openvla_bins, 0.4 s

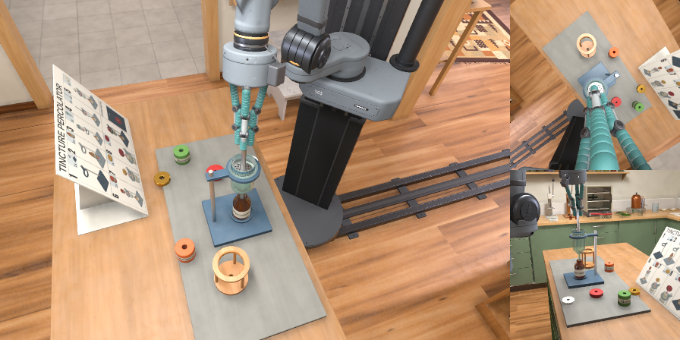R -23 -63 740, -8 82 56, -90 19 -40, 15. Camera 1723, 6 -62 -78

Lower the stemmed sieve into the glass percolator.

126 149 154 128 128 128 20
